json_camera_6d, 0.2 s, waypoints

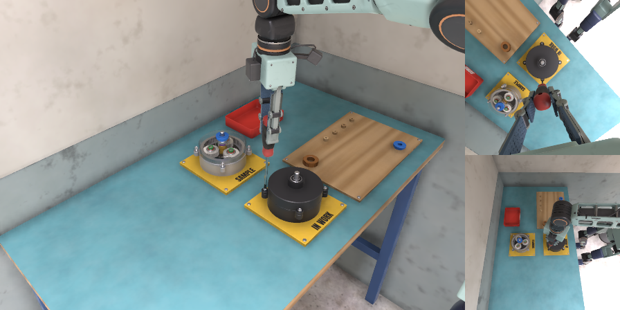R 80 -56 885, 1 80 60, 27 58 -77, 31. Base. Camera 1583, -1 -80 -60
{"arm": {"position": [0.080, -0.056, 0.885], "rotation": [0.962, -0.169, 0.213, 0.272, 0.577, -0.770], "gripper": 0.031}, "base": [0.000, 0.000, 0.000]}

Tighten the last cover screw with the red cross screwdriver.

{"arm": {"position": [0.079, -0.060, 0.883], "rotation": [0.839, -0.329, 0.434, 0.544, 0.505, -0.670], "gripper": 0.000}, "base": [0.000, 0.000, 0.000]}
